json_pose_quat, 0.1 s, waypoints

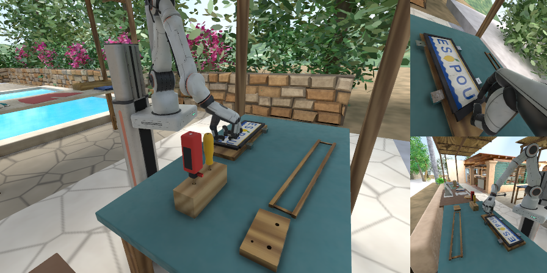R 460 -192 48, 1 0 -100, 95 32 1, 2, tips 24 49 155, 25 84 157, 9 60 102, -14 56 92, -30 55 83. Base. Camera 638 -987 419, -30 87 -39, 95 32 -4
{"arm": {"position": [0.460, -0.192, 0.048], "rotation": [0.003, 0.583, 0.813, 0.003], "gripper": 0.002, "thumb": [0.024, 0.049, 0.155], "index": [0.025, 0.084, 0.157], "middle": [0.009, 0.060, 0.102], "ring": [-0.014, 0.056, 0.092], "little": [-0.030, 0.055, 0.083]}, "base": [0.000, 0.000, 0.000]}

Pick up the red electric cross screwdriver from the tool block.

{"arm": {"position": [0.460, -0.192, 0.065], "rotation": [-0.001, 0.586, 0.810, 0.003], "gripper": 0.001, "thumb": [0.025, 0.049, 0.155], "middle": [0.009, 0.061, 0.105], "ring": [-0.014, 0.057, 0.093], "little": [-0.030, 0.056, 0.085]}}
